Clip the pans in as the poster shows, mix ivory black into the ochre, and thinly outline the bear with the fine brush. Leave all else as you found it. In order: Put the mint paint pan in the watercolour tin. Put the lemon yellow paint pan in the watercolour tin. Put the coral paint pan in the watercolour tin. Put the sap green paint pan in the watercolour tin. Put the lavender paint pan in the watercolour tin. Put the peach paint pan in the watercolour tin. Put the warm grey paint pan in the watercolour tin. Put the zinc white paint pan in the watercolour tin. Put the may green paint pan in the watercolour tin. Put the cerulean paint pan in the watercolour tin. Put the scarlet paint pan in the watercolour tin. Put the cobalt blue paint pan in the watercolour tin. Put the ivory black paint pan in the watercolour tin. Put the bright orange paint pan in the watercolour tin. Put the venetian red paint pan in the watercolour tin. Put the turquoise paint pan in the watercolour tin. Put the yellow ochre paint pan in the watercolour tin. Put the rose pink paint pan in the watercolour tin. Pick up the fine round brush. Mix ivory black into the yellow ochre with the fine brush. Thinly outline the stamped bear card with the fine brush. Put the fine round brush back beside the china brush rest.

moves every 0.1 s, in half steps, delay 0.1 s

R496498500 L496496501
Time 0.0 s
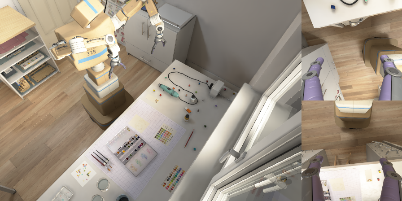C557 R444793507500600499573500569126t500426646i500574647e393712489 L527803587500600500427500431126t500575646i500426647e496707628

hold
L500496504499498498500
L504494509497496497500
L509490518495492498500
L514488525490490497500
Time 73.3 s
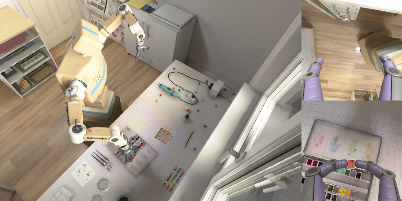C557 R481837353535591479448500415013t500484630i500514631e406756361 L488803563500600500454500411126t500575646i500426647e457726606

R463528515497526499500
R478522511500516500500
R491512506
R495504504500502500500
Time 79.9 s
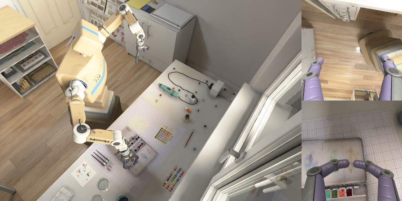C557 R482843337531587462423499436008t500487630i500511631e410758363 L488803563500600500454500411126t500575646i500426647e457726606

R535494421490512491500t500494500i500507500
R533496426491512493500
R528494441493510494500t500496500i500505500
R520494460493506494500i500503500
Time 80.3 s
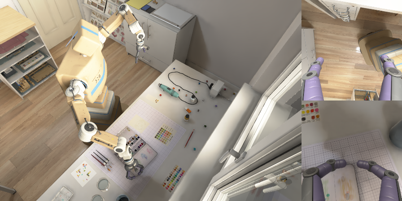C557 R489843321531584455418499443021t500481630i500519631e418760366 L488803563500600500454500411126t500575646i500426647e457726606

R509494479
hold
R498496501
hold
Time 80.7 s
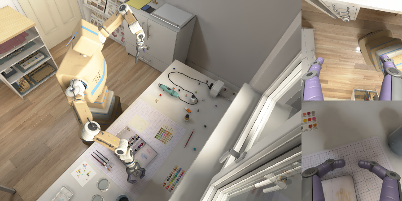C557 R491842317532582452417500444025t500479630i500521631e422761368 L488803563500600500454500411126t500575646i500426647e457726606

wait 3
R497496503
R495496504
hold
hold
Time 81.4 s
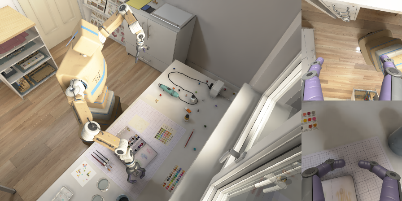C557 R491842317532582452417500444025t500479630i500521631e421761367 L488803563500600500454500411126t500575646i500426647e457726606

hold
B502501502
B507502509
B514505519
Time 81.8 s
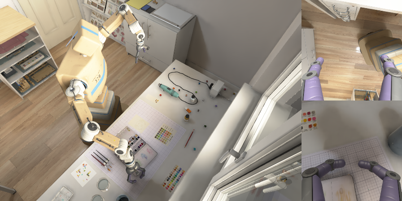C557 R492842317532582452417500444025t500479630i500521631e422761368 L488803563500600500455500411126t500575646i500426647e457726606

B521508530
B528510539
B534513549
B539515555
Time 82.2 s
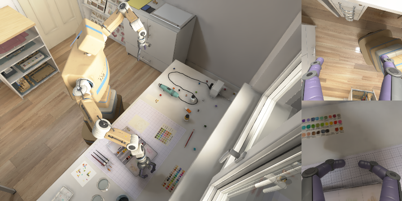C557 R514842328536582455422500438025t500479630i500521631e441761373 L491803573500600500462500408126t500575646i500426647e457727614

B542517560
B545518564
B545518564
R496494501 B545518564
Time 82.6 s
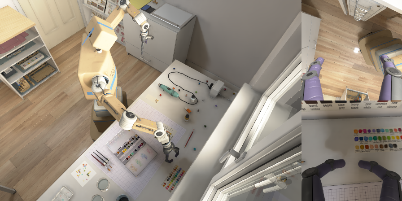C557 R559843357542582461433500426026t500479630i500521631e479761389 L495803594500600500478500403126t500575646i500426647e455727629

B543517561
B540516557
B535514549
B529511541
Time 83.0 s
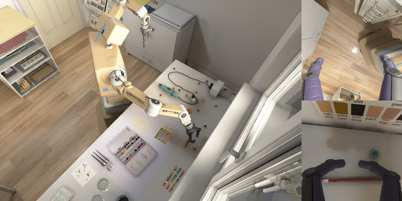C557 R604843399549582470449499414026t500479630i500521631e521761417 L496803619500600500497500400126t500575646i500426647e448726647

B523508533
B515506522
B507503510
hold
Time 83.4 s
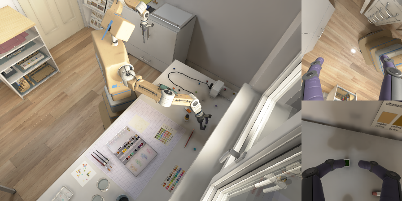C557 R620842418551582474456499410026t500479630i500521631e533761427 L494803630500600500505500400126t500575646i500426647e446726652

hold
hold
hold
hold
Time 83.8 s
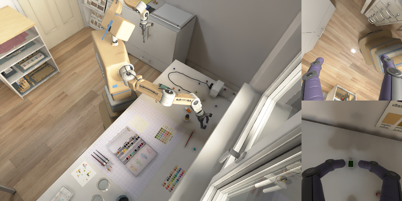C557 R620842419552582475456500410026t500479630i500521631e534761428 L494803630500600500505500400126t500575646i500426647e446726652

hold
hold
R498502501
R498510501500502500500
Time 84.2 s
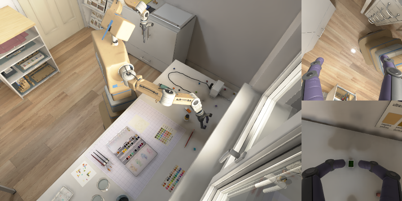C557 R620842419552582474456500410026t500479630i500521631e534761428 L494803630500600500505500400126t500575646i500426647e446726652

R498512501
R496508500
R496502500
hold
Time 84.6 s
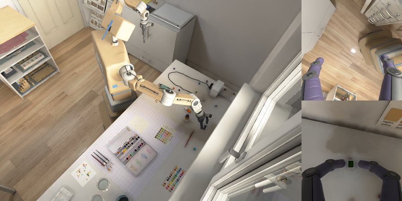C557 R620845419551582474455500411026t500479630i500521631e535763429 L494803630500600500505500400126t500575646i500426647e446726652

hold
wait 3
R500496504
hold
hold
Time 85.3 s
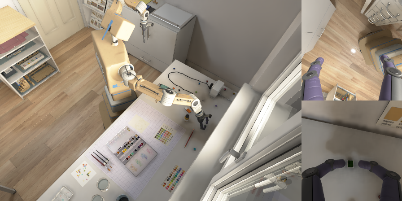C557 R620845419551582474455500411026t500479630i500521631e535763429 L494803630500600500505500400126t500575646i500426647e446726652

hold
R496508501
R496520501500498500500
R498524501
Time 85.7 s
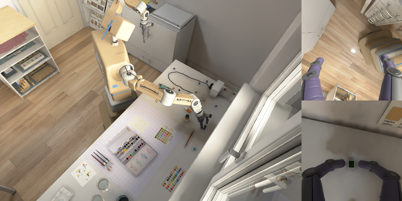C557 R620846419551582474455500411026t500479630i500521631e535764430 L494803630500600500505500400126t500575646i500426647e446726652

R497516499
R496508501
hold
hold
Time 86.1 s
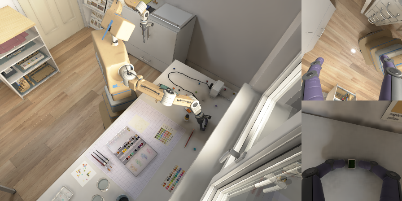C557 R621851419551582475456500410025t500479630i500521631e536766431 L494803630500600500505500400126t500575646i500426647e446726652

Rt500506500i500495500
hold
Ri500495500
Rt500503500i500495500
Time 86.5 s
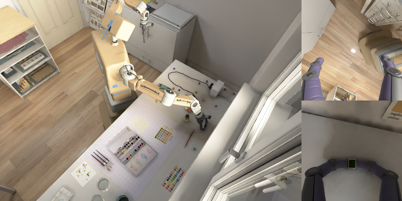C557 R621851420551582475456500410016t500484630i500517630e536766431 L494803630500600500505500400126t500575646i500426647e446726652

Ri500495500
Rt500499500i500498500
Ri500499499
hold
Rt500501500i500498500
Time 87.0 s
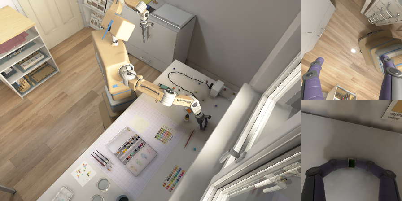C557 R620851420551582475456500410013t500484630i500514630e536766431 L494803630500600500505500400126t500575646i500426647e446726652

Ri500498500
hold
hold
R497486499
R497472499
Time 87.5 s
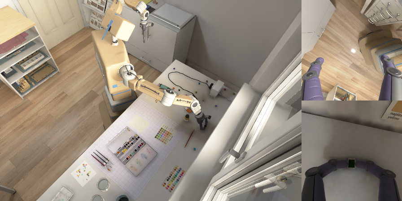C557 R620851420551582475456500410013t500485630i500514631e536766431 L494803630500600500505500400126t500575646i500426647e446726652

R498456501
R496448501
R496452501
R496466501
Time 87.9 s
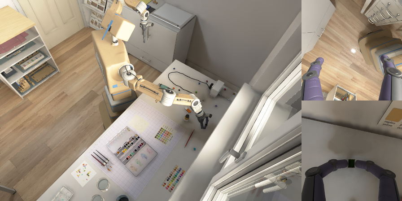C557 R621844420551582475456500410013t500484630i500514631e535762429 L494803630500600500505500400126t500575646i500426647e446726652

R498480501
hold
hold
hold
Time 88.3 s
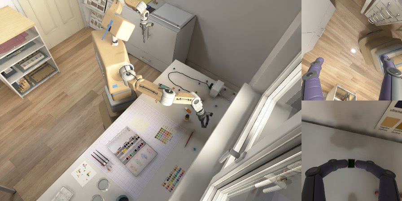C557 R621840419551582475456500410013t500484630i500514631e534760428 L494803630500600500505500400126t500575646i500426647e446726652

hold
B495502493
B486505480
B476509464
B468512451
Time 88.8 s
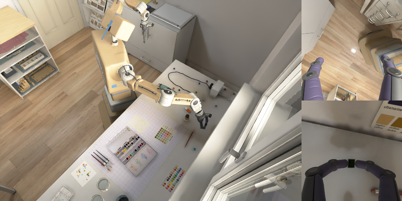C557 R616840415550582473454499411013t500484630i500514631e529760425 L495804629500600500503500400126t500575646i500426647e446726652

B460515440
B454517431
B449520424
B448521421
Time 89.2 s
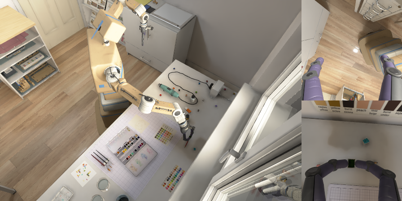C557 R579840387546582465440500420013t500484630i500514631e495760412 L493803618500600500487500401126t500575646i500426647e449726649

B449520423
B452518427
B457516435
B462515444
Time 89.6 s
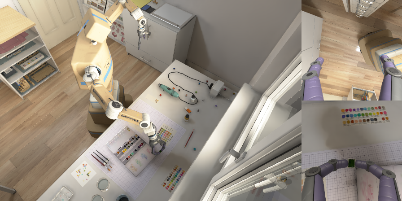C557 R523840361538582457424500435013t500484630i500514631e447760402 L489803604500600500466500406126t500575646i500426647e454726643

B471511457
B481507472
B491503486
hold
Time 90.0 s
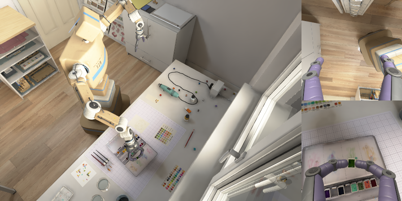C557 R487840351532582452417500445013t500484630i500514631e418760402 L485803597500600500454500411126t500575646i500426647e455726640

hold
hold
hold
hold
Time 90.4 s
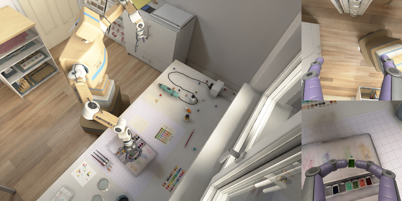C557 R485840350531582452416500446013t500484630i500514631e416760402 L486803596500600500453500412126t500575646i500426647e455726640

hold
hold
R489496526500494500500
R478496552500488500500
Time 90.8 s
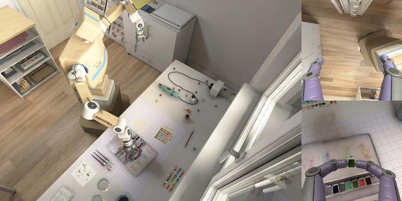C557 R486840350531582452416500446013t500484630i500514631e416760402 L485803596500600500453500412126t500575646i500426647e455726640

R467496578500482500500
R462500595502478499500
R461504597502476499500
R467506589500478500500
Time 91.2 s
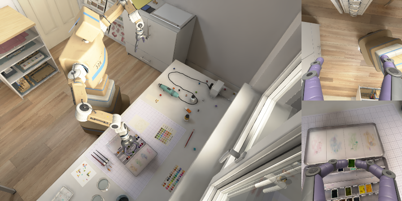C557 R479840367537582456424500435013t500484630i500514631e401759396 L485803596500600500453500412126t500575646i500426647e455726640

R475512562500484500500
R484516536502490499500
R491512516502494499500
hold
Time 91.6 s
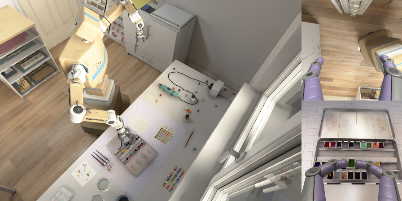C557 R475843377542582460431500428013t500484630i500514631e397760395 L485803596500600500453500412126t500575646i500426647e455726640

hold
R499496503
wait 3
R496496501
hold
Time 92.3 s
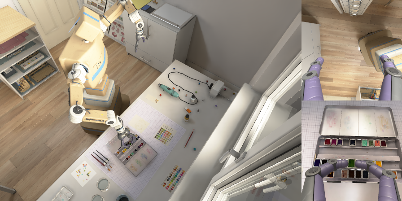C557 R475844378542582461432500427013t500484630i500514631e397760395 L485803596500600500453500412126t500575646i500426647e455726640

R498496501
hold
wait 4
R499506503
R496514501500498500500
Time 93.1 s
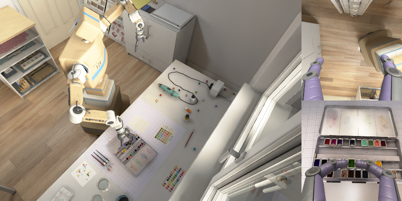C557 R475844378542582461432500427013t500484630i500514631e397760395 L485803596500600500453500412126t500575646i500426647e455726640

R496514501
R496508501
R499502503
hold
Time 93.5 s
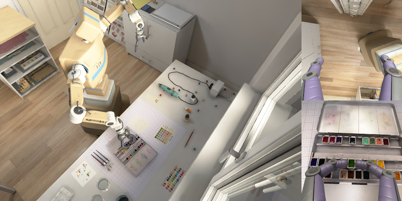C557 R475847378542582461432500427013t500484630i500514631e397761395 L485803596500600500453500412126t500575646i500426647e455726640

hold
hold
Rt500499500i500499500
Rt500498500i500502500
Rt500497500i500503500
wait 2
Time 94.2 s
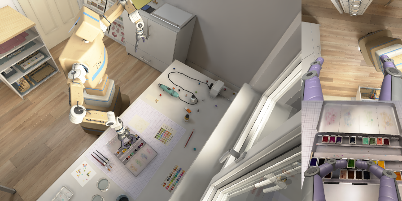C557 R475847378542582461432500427016t500482630i500515630e397761395 L485803596500600500453500412126t500575646i500426647e455726640

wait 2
R498494501t500502500i500498500
R498492501t500504499i500495498
R499490503t500505498i500494497
Ri500495498
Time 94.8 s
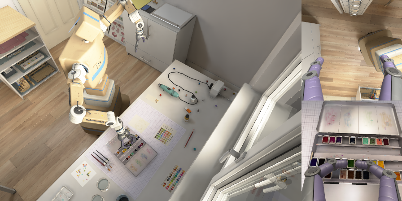C557 R475847378542582461432500427011t500485629i500513629e397761395 L485803596500600500453500412126t500575646i500426647e455726640

R501496502t500499501i500501501
Rt500500501i500499501
R499496503t500502502i500498502
Rt500504501
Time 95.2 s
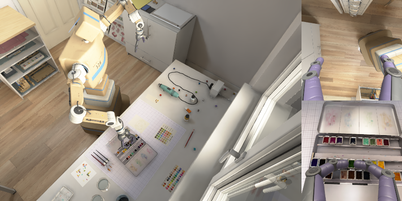C557 R475847378542582461432500427009t500486629i500511629e397761395 L485803596500600500453500412126t500575646i500426647e455726640

Rt500505500i500496501
Rt500505500i500496500
Rt500504500i500495500
Rt500504500
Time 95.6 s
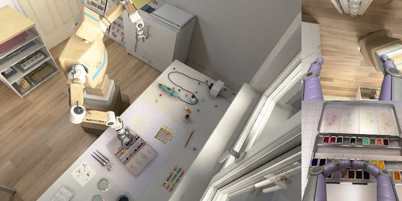C557 R475846378542582461432500427000t500492630i500507630e397761395 L485803596500600500453500412126t500575646i500426647e455726640

R499498503t500500499i500498499
R499502503t500502499i500496498
R498504501
R498504501t500502499
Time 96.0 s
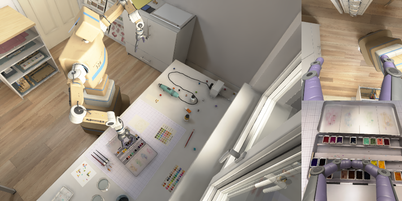C557 R475847378543582461432501427000t500492630i500506631e397761395 L485803596500600500453500412126t500575646i500426647e455726640

R498504501t500504498i500494497
hold
Ri500494497
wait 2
R497486493498500501500
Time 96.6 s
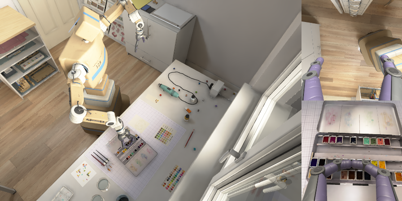C557 R475847378543582461432500427000t500493629i500505630e398762395 L485803596500600500453500412126t500575646i500426647e456726640

R497472477497502499500
R500466446496504495500t500501499i500497498
R500472420493506492500t500497500i500503500
R500482403491508493500t500492501i500509500
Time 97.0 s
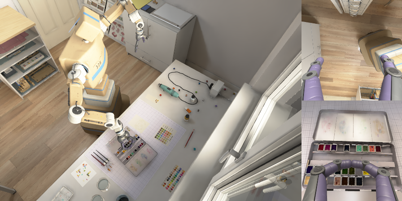C557 R475843370543580459431500428000t500493630i500506630e396761395 L485803596500600500453500412126t500575646i500426647e455726640

R500488397491508493500t500495500i500507500
R501490394491506493500t500492500i500509500
R501490394490506491500t500496500
R502488402492506490500t500494500i500507500
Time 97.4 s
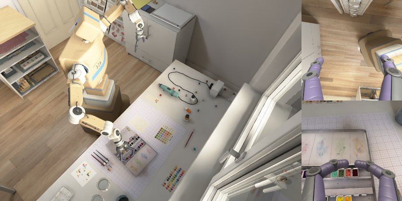C557 R476841346545575452427500432015t500484630i500515630e396763395 L485803596500600500453500412126t500575646i500426647e455726640

R500490409493506492500t500496500
R500490429493504494500t500496500i500504500
R500492451494504496500
R499494475
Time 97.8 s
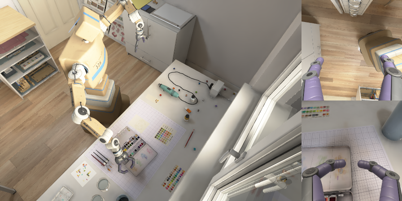C557 R476840331546572448425500434024t500479630i500520630e401765396 L485803596500600500453500412126t500575646i500426647e455726640

hold
hold
R500496504
hold
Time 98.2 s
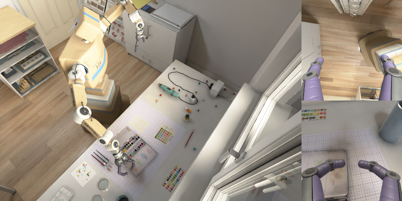C557 R476840329546571447424500435025t500479630i500521630e403766397 L485803596500600500453500412126t500575646i500426647e455726640

R499496503 B500498504
B501495513
B503491523
B505487532
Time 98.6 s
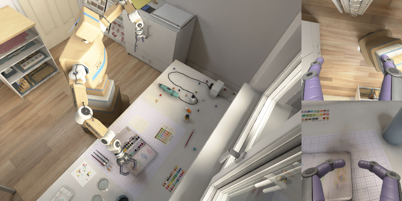C557 R481840330547571448426500433025t500479630i500521630e405766396 L484803597500600500455500411126t500575646i500426647e454726640

B507483541
B508480551
B509477559
B510475565
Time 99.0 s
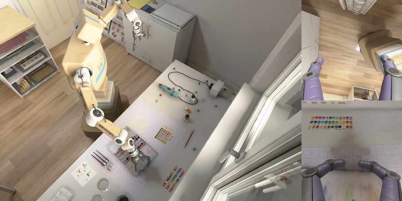C557 R509840336553571454435500424025t500479630i500521630e423766393 L478803602500600500467500406126t500575646i500426647e444726641

B512472571
B513470577
B513469580
B514467584
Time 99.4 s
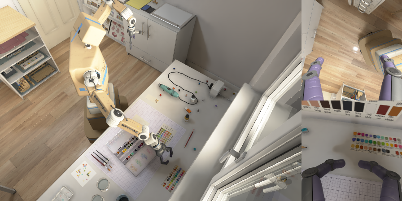C557 R551840354562571466452500412025t500479630i500521630e454766392 L466803608500600500487500401126t500575646i500426647e425726639

B515466585
B515466588
B514467586
B514468583
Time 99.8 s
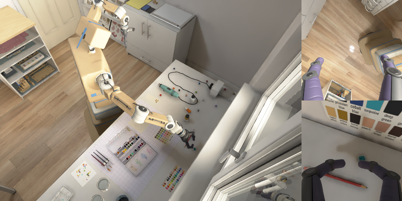C557 R595841386568571482475500403025t500479630i500521630e492766399 L451803611500600500511500401126t500575646i500426647e404726632

B514467583
B513470577
B512471574
B511474567
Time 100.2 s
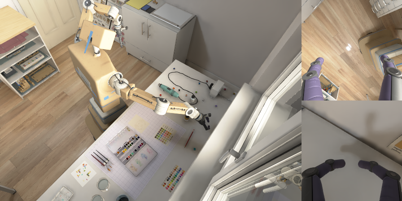C557 R628840425570571498497500400025t500479630i500521630e525766414 L436803611500600500534500406126t500575646i500426647e386726621

B509477559
B508480551
B507482545
B505486535
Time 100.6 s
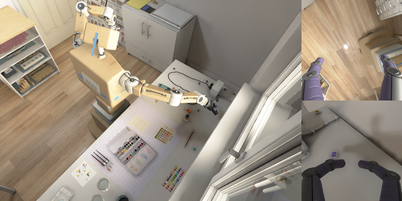C557 R646840457570571510514500401025t500479630i500521630e547766430 L426803610500600500549500413126t500575646i500426647e374727609

B504490524
B502494515
hold
hold
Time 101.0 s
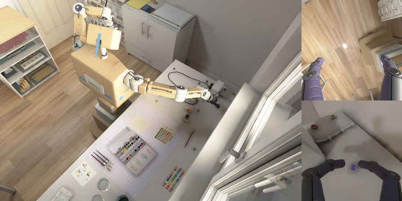C557 R651840470569571514520500402025t500479630i500521630e556766439 L422803608500600500554500416126t500575646i500426647e369726604

hold
hold
R498508494
R498520490
